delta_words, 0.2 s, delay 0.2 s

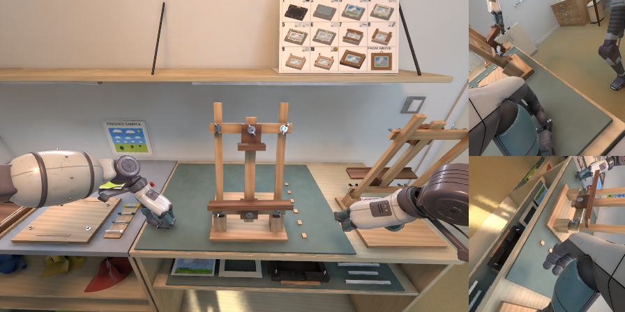R 383 442 370, 43 78 45, -89 31 33, 78, tips 21 9 153, 34 107 155, 9 107 154. L -275 586 483, -1 100 0, -97 -1 25, 2, tips 24 -41 133, 27 -73 135, 8 -54 84. Base. Head 0 30. Camera 1445, 0 50 87, 100 0 0

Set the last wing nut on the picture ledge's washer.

R right 0t500500500i500500500m500500500 L right 9 up 28 near 7 tipaway 2 close 2t501497499i500503499m500499498 B500500500
